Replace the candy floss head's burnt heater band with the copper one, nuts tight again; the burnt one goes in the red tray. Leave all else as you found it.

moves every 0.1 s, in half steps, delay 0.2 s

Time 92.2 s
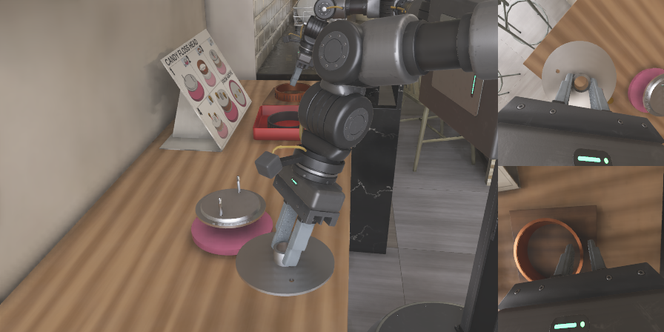C527 R536635677461592503508500600027e620562654 L508607386467594488466500594031e576524358

R500500500500500500473
hold
R500500500
hold
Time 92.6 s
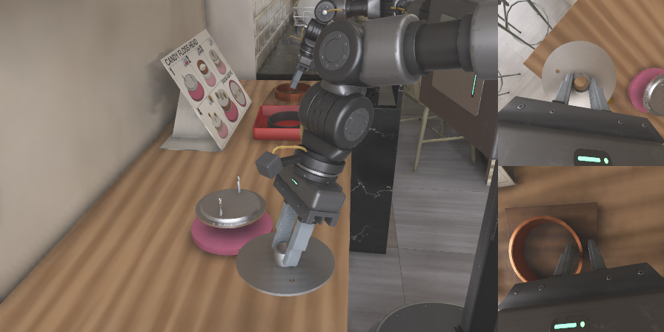C527 R536635677461592503509500600027e620562654 L508607386467594488466500594031e576524358

hold
hold
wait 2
R500470500
R498444492500498500500
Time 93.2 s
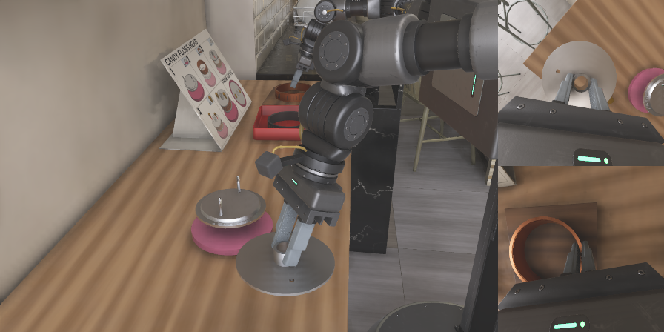C527 R536635677461592503509500600005e620562654 L508607386467594488466500594031e576524358

R488440456500494500500
R476456418501490498500
R468470391499488497500
R464482382498488499500
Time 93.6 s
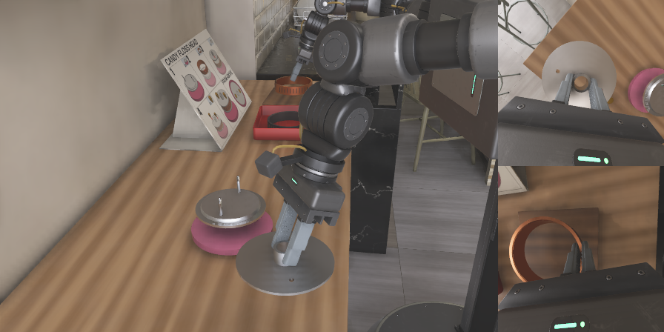C527 R534625669461592503505499600005e619561654 L508607386467594488466500594031e576524358

R463486379498488499500
R464488377498486499500
R465488380498486499500
R465488380498488499500
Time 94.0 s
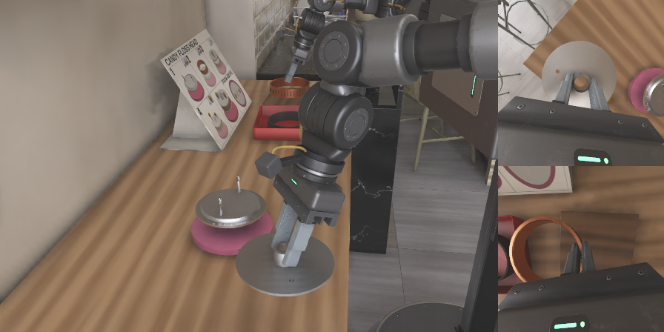C527 R527622647462592500497499600005e612559654 L508607386467594488466500594031e576524358

R463486376498488499500
R464486377498488499500e418476483 Le500500500
R465488380498488499500e412472477
R465484380498486499500e406468468
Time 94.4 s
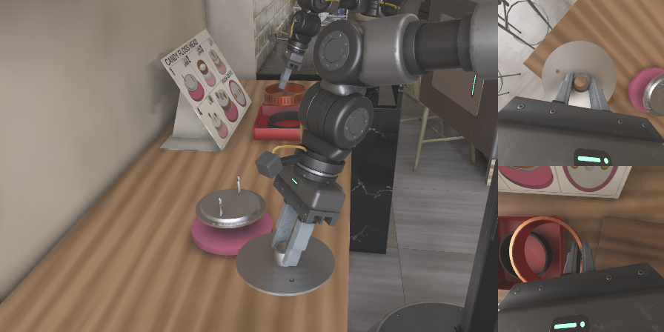C527 R520620622462593497489499599005e597556651 L508607386467594488466500594031e576524358

R466488379498486499500e402472464 Le501494503
R465486380498488499500e402472456
R464488377498488499500e398464444
R465488380498488499500e404458439
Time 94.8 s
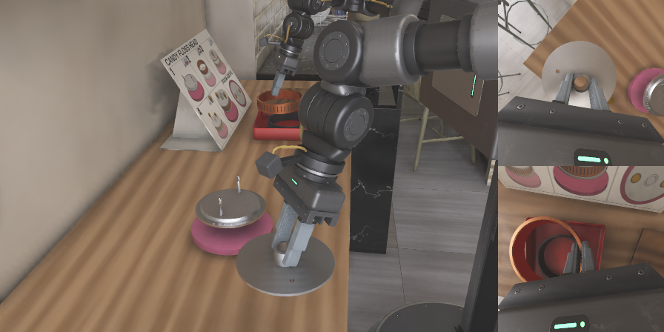C527 R512617594464593493479499598005e577550644 L508607386467594488466500594031e576524358

R465486380498488499500e408460432
R465486380498488499500e411466424
R465486380499486502500
R466486383499486502500
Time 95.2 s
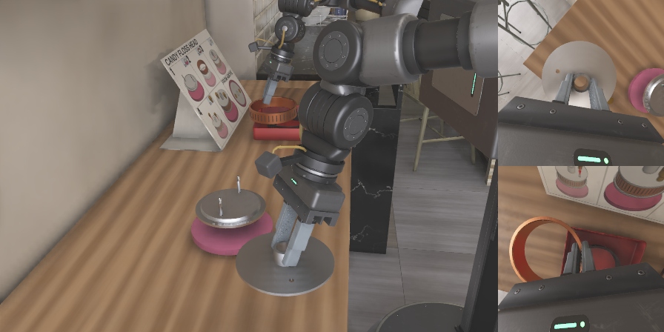C527 R505615572465593490472500596005e557541629 L508607386467594488466500594031e576524358

R466486383497488501500
R465486380497488501500
R465486380499488502500
R465486380499488502500e447482397
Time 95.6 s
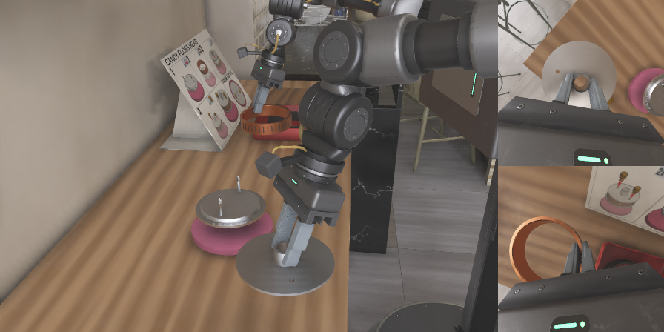C527 R498612548466593487463500593005e542538610 L508607386467594488466500594031e576524358

R466486379499488502500e454482394
R465486380499488502500e461488394
R465486380499488502500e466494393
R466486383499488502500e475492391
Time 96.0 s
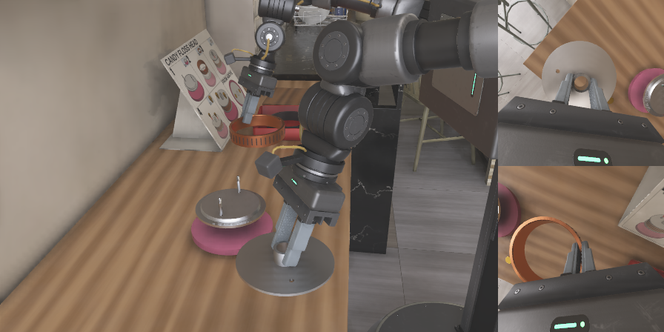C527 R491610523467593484455500589005e532535587 L508607386467594488466500594031e576524358

R465486380497488501500
R465486380497488501500
R466486383499488502500
R466486383498488503500
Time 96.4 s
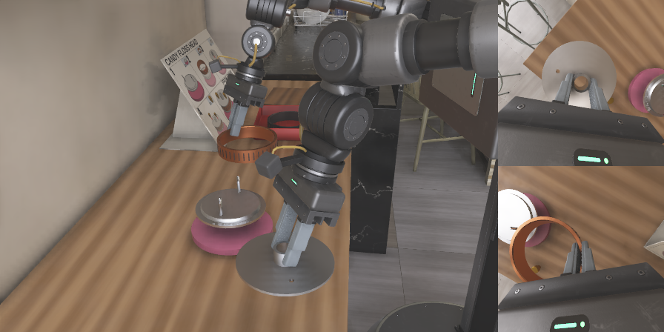C527 R484607498468593481448500585005e528534564 L508607386467594488466500594031e576524358

R465488385498488503500
R468492394498488503500
R478504424498492503500
R485516457499494502500
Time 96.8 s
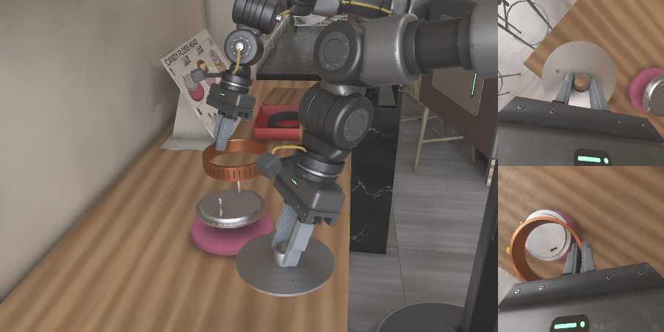C527 R477605473469593477441500580005e529535538 L508607386467594488466500594031e576524358

R493514486
hold
hold
R501498503
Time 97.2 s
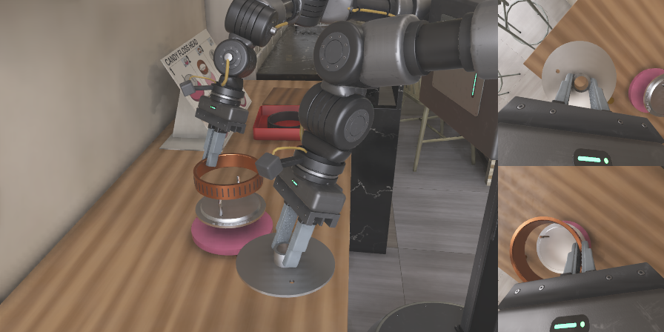C527 R474608464469592476438500578005e531538531 L508607386467594488466500594031e576524358

hold
R500512500
R500534500
R502548501
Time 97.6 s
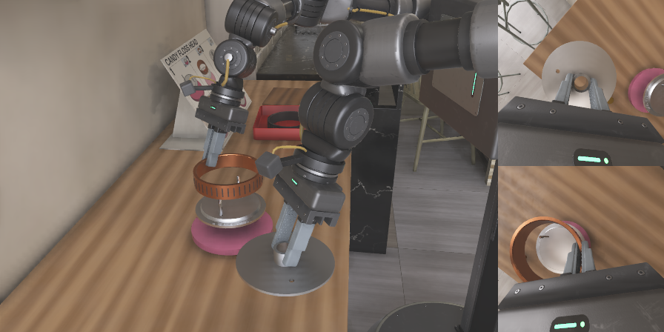C527 R474608465469592476438500578005e531538531 L508607386467594488466500594031e576524358

R502548501
R502538501
R502526501
R502516501
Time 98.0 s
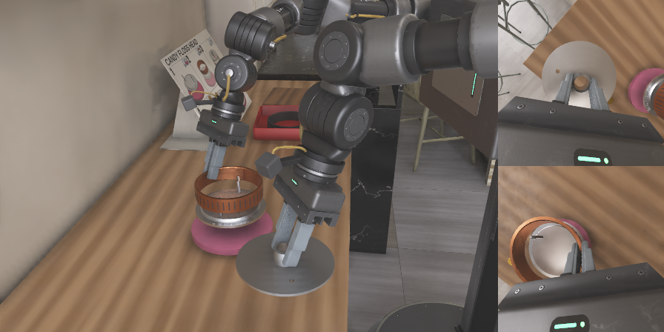C527 R474617465469592476438500578005e529544532 L508607386467594488466500594031e576524358

R500514500
R500512500500500500514
hold
hold
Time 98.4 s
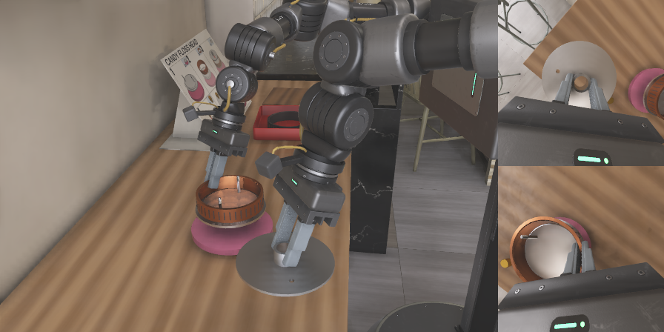C527 R474621465469592476438500578005e529546531 L508607386467594488466500594031e576524358

hold
R502500501
hold
hold
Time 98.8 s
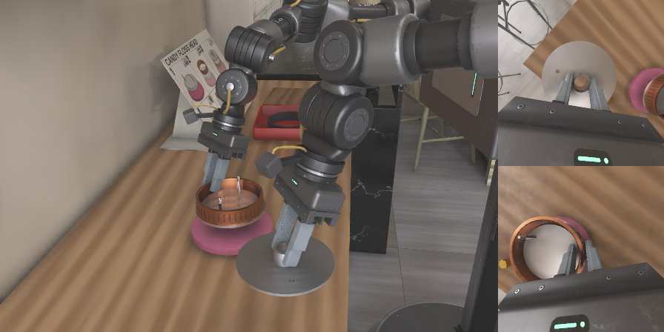C527 R474622465469592476438500578019e529546531 L508607386467594488466500594031e576524358

hold
R500474500
R502448504500502500500
R511430519500508500500
R522432543499514497540
R535448572500518496540
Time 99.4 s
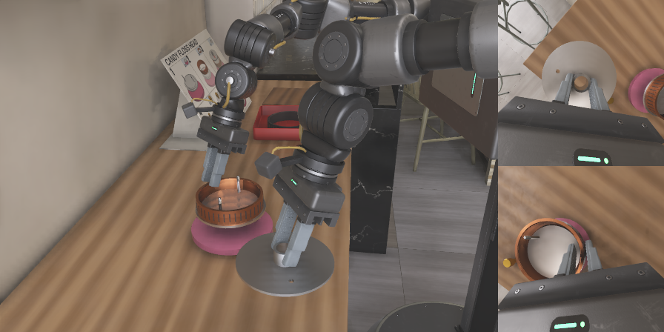C527 R475613466469592477439499580019e529541533 L508607386467594488466500594031e576524358

R545470593500518496540 L499496509
R551488602502518497537e494476606 L489496536500506500500
R552496604502518497500e502472601 L477494569501514498500
R553502603502516497500e509468594 L467494595501520498500
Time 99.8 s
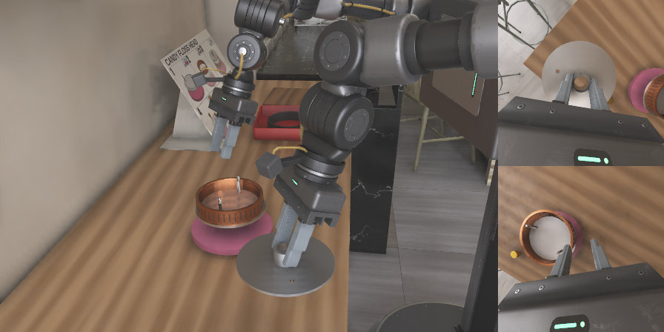C527 R484606483468593481450500587058e528534552 L507607389467594489468500595031e574523359

R554504606500516496500e513472594 L462494611500524500500
R552502604500516496500e519468588 L461492617500524500500
R552502604501518498500e523472586 L462492618500524500500
R556502602501518498500e524482584 L462492618500524500500
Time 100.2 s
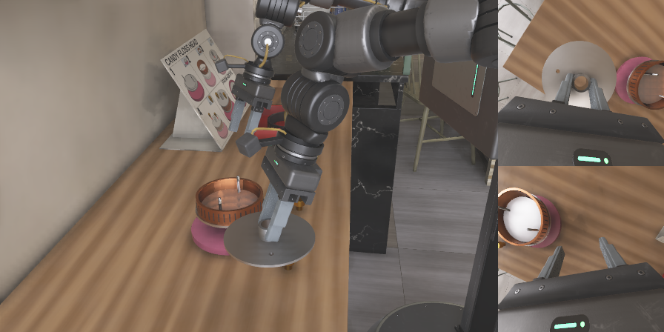C527 R493606501467593485459501591066e530528571 L500606407467594494481500598031e562520372

R552504597502516497500e525492580 L464494615500526500500
R541502581502512497500e527484562 L462494616502526501500
R530502560501510498500e527474543 L461496613501524503500
R520502532e516480522 L465500603501522503500
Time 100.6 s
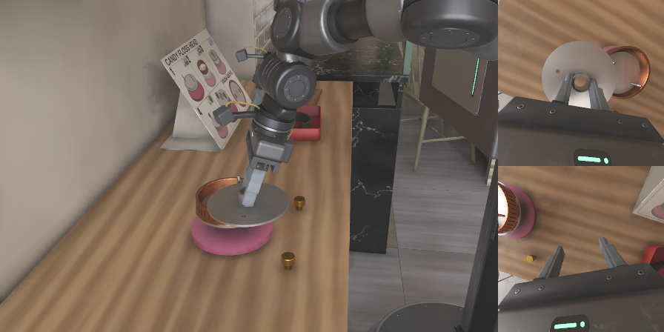C527 R504606523466594490471500596066e535524588 L491605434467594500501500600031e551519389

R509500513501502498500 L471508590501522503500
L483522553501514503500
R499500497 L492532521502508501500
L499522502
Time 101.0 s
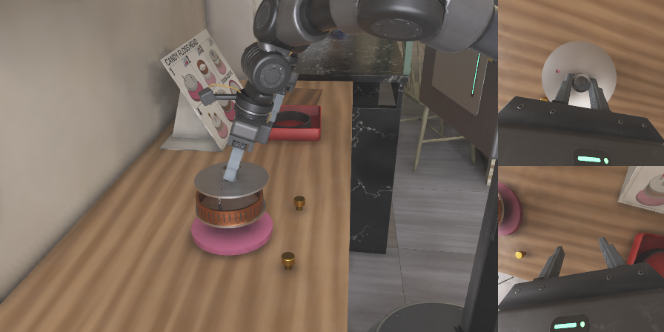C527 R506606528467594491473500596066e537522591 L485607452466594505515500599031e545521403

L502508497
hold
hold
hold
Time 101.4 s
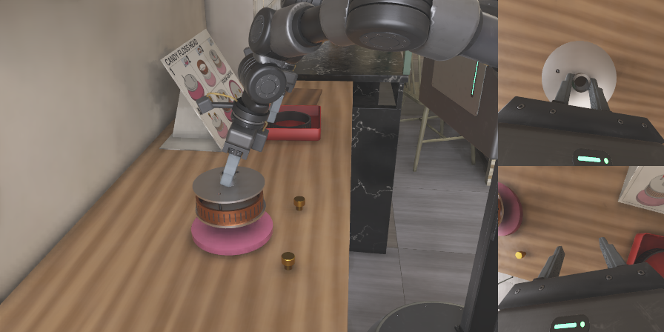C527 R506606527467594491473500596066e537522590 L485610452466594506516499599031e544523403

hold
L500500500
L500504500
L501508503
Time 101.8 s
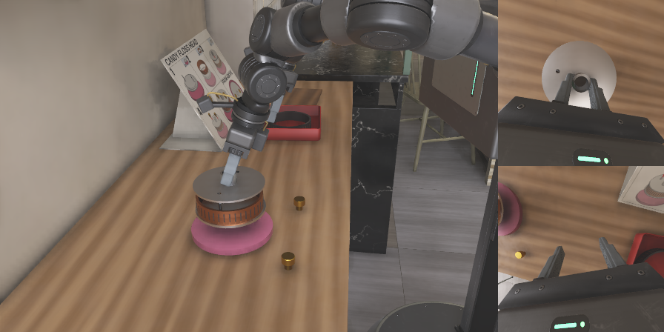C527 R506607527467594491473500596066e537522590 L485610452466594506516499599031e544523403

L502510501
L500510500
L501510498
L500510500
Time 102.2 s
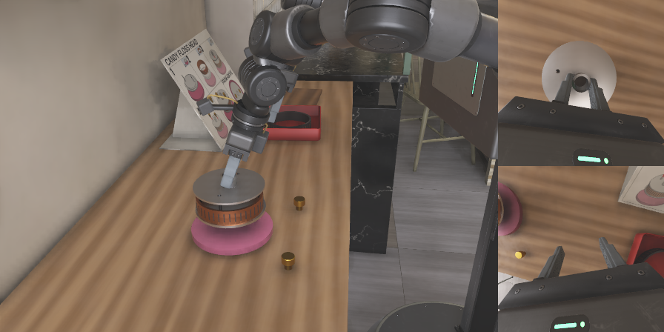C527 R506607527467594491473500596066e537522590 L484612453466594506516499599031e543525403

L502510501
L502510501
L500508500
hold
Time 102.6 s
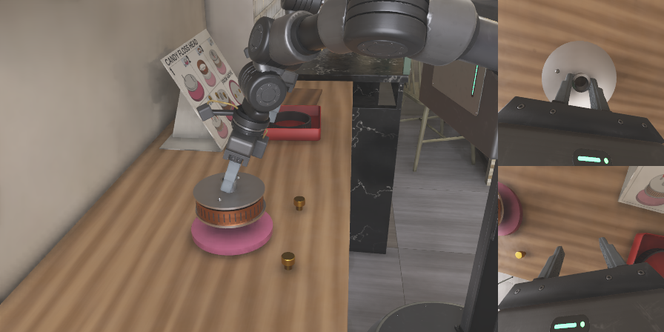C527 R506607527467594491473500596066e537522590 L484614453466594506516499599031e543526403

hold
hold
L502500501500500500516
hold
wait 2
